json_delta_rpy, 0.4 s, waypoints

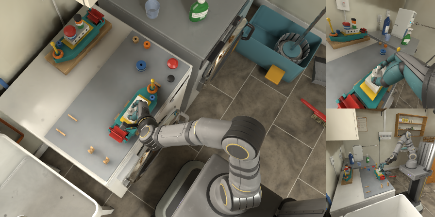R 502 -47 112, 51 16 -84, 28 -96 -2, 16, tips 13 19 104, 13 58 105, 6 38 53. Base. Camera 244 220 1264, 14 -28 -95, -82 -57 5

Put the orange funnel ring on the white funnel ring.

{"arm": {"position": {"x": 0.1, "y": 0.0, "z": 0.0}, "grip": 0.27, "thumb": {"thumb_x": 0.0, "thumb_y": -4.0, "thumb_z": 0.0}, "index": {"index_x": 0.0, "index_y": 6.2, "index_z": 0.0}, "middle": {"middle_x": 0.0, "middle_y": -2.3, "middle_z": 6.5}}}
